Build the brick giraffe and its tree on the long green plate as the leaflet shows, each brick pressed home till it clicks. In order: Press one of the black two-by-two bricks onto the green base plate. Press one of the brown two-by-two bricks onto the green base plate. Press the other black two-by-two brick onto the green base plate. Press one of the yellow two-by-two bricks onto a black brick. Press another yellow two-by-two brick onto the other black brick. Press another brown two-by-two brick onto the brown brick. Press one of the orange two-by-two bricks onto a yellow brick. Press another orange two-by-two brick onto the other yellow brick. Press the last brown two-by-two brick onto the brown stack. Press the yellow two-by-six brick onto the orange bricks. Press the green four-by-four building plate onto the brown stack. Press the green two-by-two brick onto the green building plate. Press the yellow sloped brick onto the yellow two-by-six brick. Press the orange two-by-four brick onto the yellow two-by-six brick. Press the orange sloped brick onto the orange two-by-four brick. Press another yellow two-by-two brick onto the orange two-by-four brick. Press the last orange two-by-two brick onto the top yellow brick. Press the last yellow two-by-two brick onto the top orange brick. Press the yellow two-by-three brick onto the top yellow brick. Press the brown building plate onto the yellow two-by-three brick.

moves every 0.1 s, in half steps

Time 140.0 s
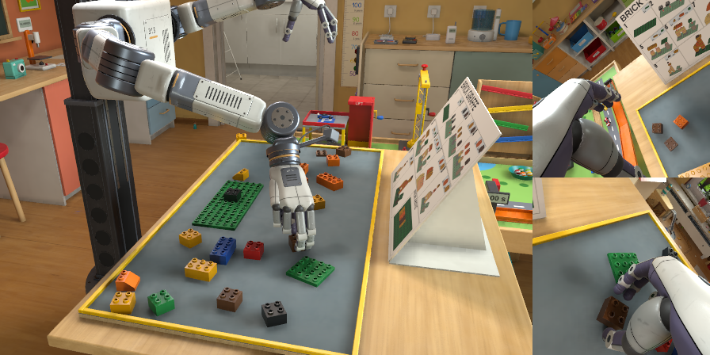C524 R513619460500600500519500402045t514517624i523576625m506576625r490540566l478539559e429544496 L526543581500600500403500526096t515512623i521394624m504394625r487393622l472396602e500518668

hold
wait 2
Rt501505500i500495500m501496500
hold
Ri500495500
Rt500503500i500495500m500496500
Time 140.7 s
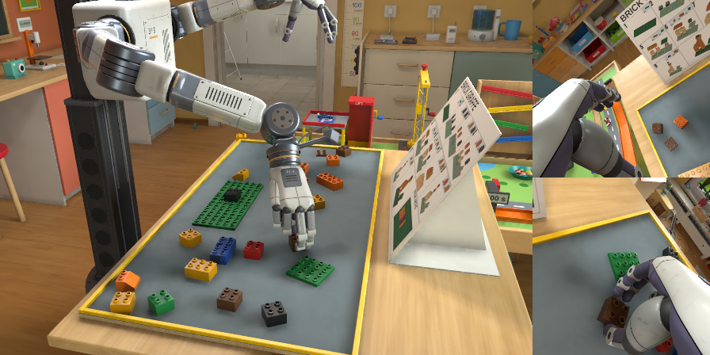C524 R513619460500600500519500402036t515521624i523571625m507573625r490540566l478539559e429544496 L526543581500600500403500526096t515512623i521394624m504394625r487393622l472396602e500518668

Rt500503500i500495500
Rt500503500i500495500m500496500
Rt500503500i500495500m500496500
Rt500499500i500500499m500496501
Rm500496500
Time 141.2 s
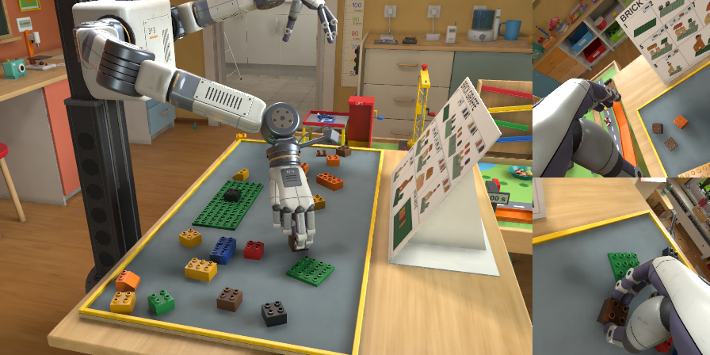C524 R513619460500600500519500402030t515523624i524566626m507568625r490540566l478539559e429544496 L526543581500600500403500526096t515512623i521394624m504394625r487393622l472396602e500518668

Rt500506499i500496499m500499499
Rt502521495i499489498m499494497r500501498l501500498
Rt503532490i498484496m499489495r500500497
Rt504534488i497483495m499486494r500500497l501500497
Ri497482494m499485494r500500497
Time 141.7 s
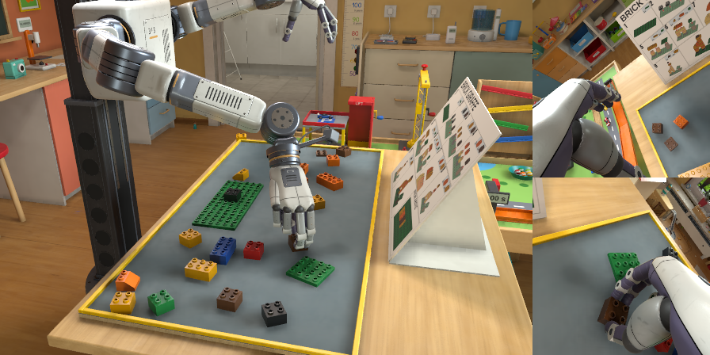C524 R513619460500600500519500402026t515525624i524566625m506567625r490540563l479539557e429544496 L526543581500600500403500526096t515512623i521394624m504394625r487393622l472396602e500518668

Rr500500497l501500497
Ri498481494m500485494r500500497
R498494500r500500497l500500498
R498478502r500501497l500500498
R481462515500490500500
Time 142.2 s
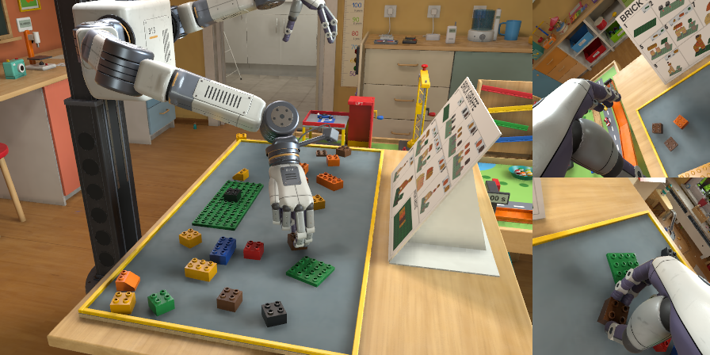C524 R512617460500600500519500402026t515525624i524565626m507566625r490540559l479539554e429543496 L526543581500600500403500526096t515512623i521394624m504394625r487393622l472396602e500518668

R451452537500474500500e420462468
R424458555500456500500r499501498l500501499e382468460
R413474564500442500500
R415490566500434500500
R419496563502432500500r500501499l500501499
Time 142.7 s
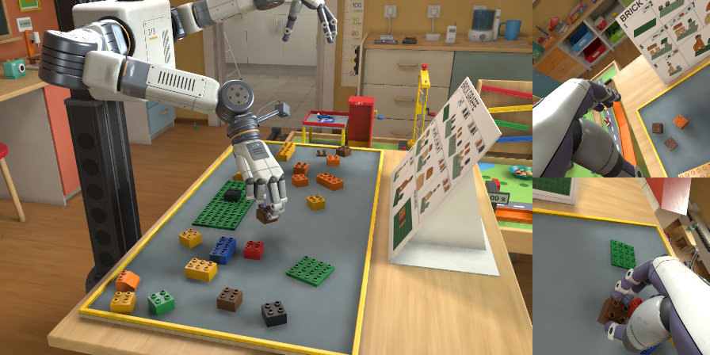C524 R496609472500600499554499416026t515525624i524565626m507566625r490541557l479540552e402539488 L525542581500600500403500526096t515512623i521394624m504394625r487393622l472396602e500519668

R420500561502430502500
R420498559502430502500
R418500558500432500500
R416502558502436500500
R431514543502450500500
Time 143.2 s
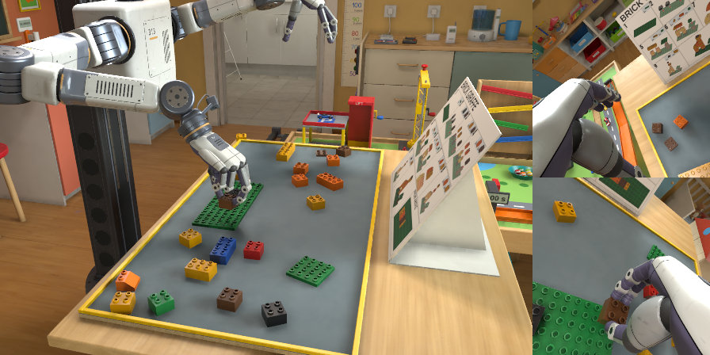C524 R476609487500600499591500459026t515525624i524565626m507566625r490542556l478541551e372545490 L525543581500600500403500526096t515512623i521394624m504394625r487393622l472396602e500519668

R461528517502468500500
R486532497500484500500
R499524492
hold
R500502500502500500500
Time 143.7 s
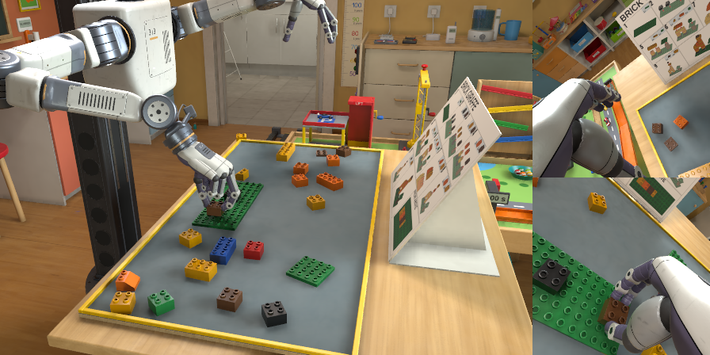C524 R471614489500600499596500473026t515525624i524565626m507566625r490542556l478541551e366547491 L526543581500600500403500526096t515512623i521394624m504394625r487393622l472396602e500519668

R500500500
hold
hold
hold
R502506496500504500500
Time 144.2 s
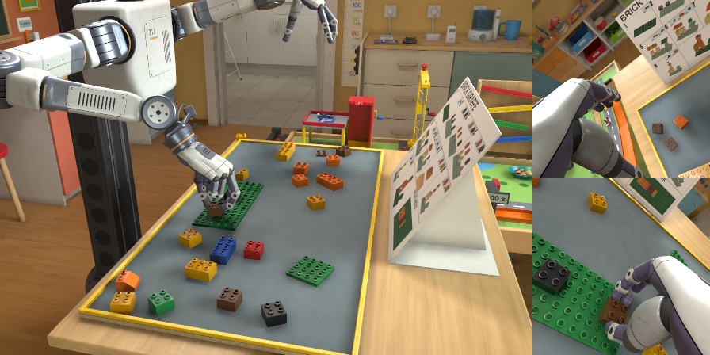C524 R471614489500600500596500473026t515525624i524565626m507566625r490542556l478541551e367547491 L526543581500600500403500526096t515512623i521394624m504394625r487393622l472396602e500519668

R506512494500508500500
R507516492
R505514492
R502514496
R500520500t505533488i497481493m499487495r500501500l500501500
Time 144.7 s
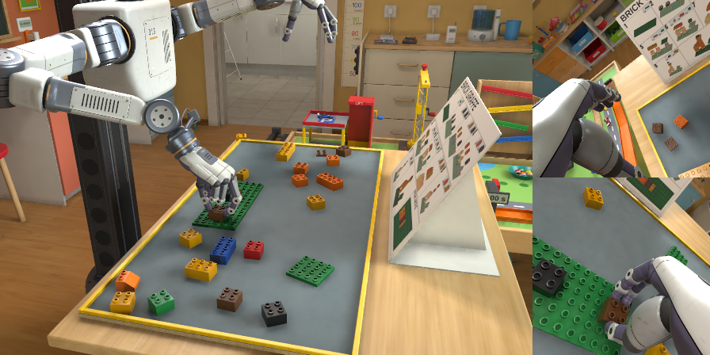C524 R472616487500600500595500470026t515525624i524565626m507566625r490542556l478541551e369546490 L525542581500600500403500526096t515512623i521394624m504394625r487393622l472396602e500519668

R498528502
R496532502
R494532502t504533487i498483494m499486494
hold
hold
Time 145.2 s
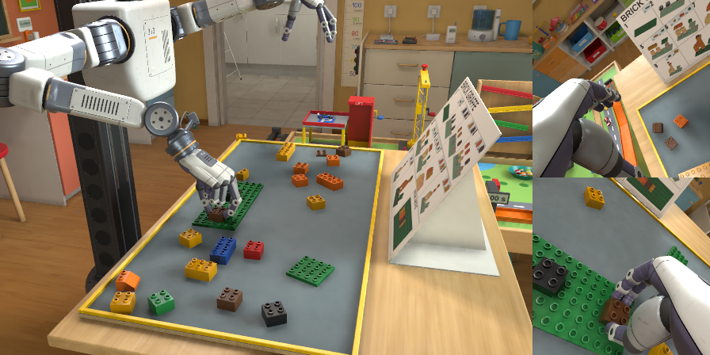C524 R472618488502600500595498470025t514524624i523564625m506565624r490543556l478542551e369546490 L525542582500600500403500526096t515512623i521394624m504394625r487393622l472396602e500519668

hold
hold
R496518500t502518496i499491498m500493498
R498508500t500499500i500499500m500499500
R500504500t500498500i500502500m500502500
R500502500t500496500i500504500m500504500
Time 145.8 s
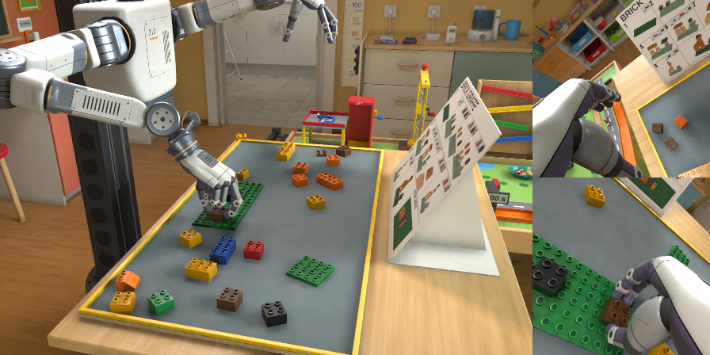C524 R472618488500600500595500470030t513521624i523566625m506567624r490543556l478542551e369546490 L526543581500600500403500526096t515512623i521394624m504394625r487393622l472396602e500519668

R500498500t501493500i500511500m500509500r500499502l500499501
R500492500i500510500m500509501r500498504l501498505
R500482498t501497501r500499503l500499503
R499468490500502500500t501500501m501502501r500499506l501498503
R497456456502512496500t501502500l501498503
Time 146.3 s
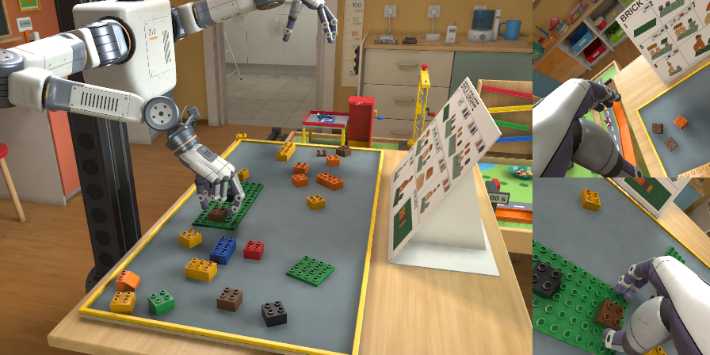C524 R472615487500600500595500469046t514516624i523576625m506576625r490541561l478540555e368546491 L526543581500600500403500526096t515512623i521394624m504394625r487393622l472396602e500519668

R496450418507522492500i501500500r500499505
R500458390511532489500t500501500r500500502l500500502
R510472380511536485500r500500502l500500501
R527488378509542483500l500500501
R538496380509544481500l500500501
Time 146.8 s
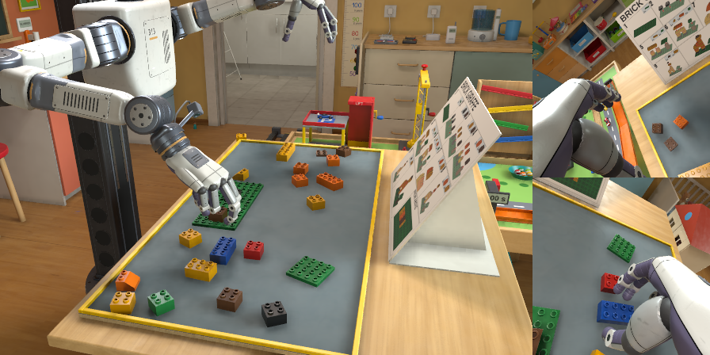C524 R475606459513599507581494442044t515517624i524576625m507576625r490540566l479538558e369546490 L525542581500600500403500526096t515512623i521394624m504394625r487393622l472396602e500519668

R548500383508548478500l500501501
R550504385508548478500e571482487
R552504387504546476500e583480490 Le500496502
R554504385502546476500
R554502385500544478500
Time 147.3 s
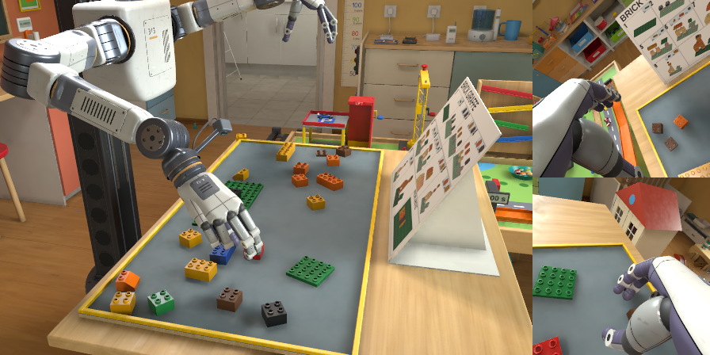C524 R488606430534594503550485415044t515517624i524576625m507576625r490540566l478539559e387542487 L525543581500600500403500526096t515512623i521394624m504394625r487393622l472396602e500518668

R554506389499540480500
R551508397497534484500
R544512409497526488500
R530514438497516492500
R516514465498508496500
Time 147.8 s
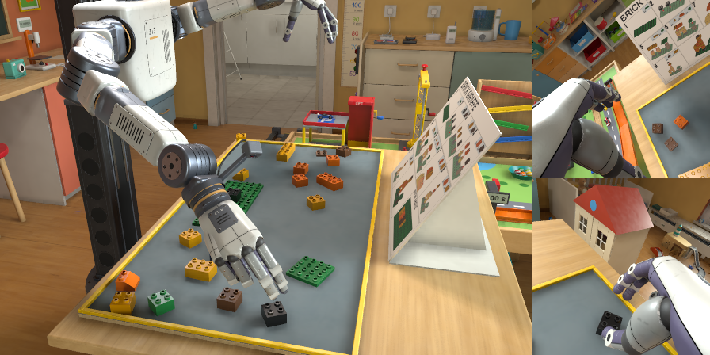C524 R499608409544590494528480406044t515517624i524576625m507576625r490540566l478539559e413547490 L526543581500600500403500526096t515512623i521394624m504394625r487393622l472396602e500518668

R507508486
R502504494
hold
hold
hold
hold
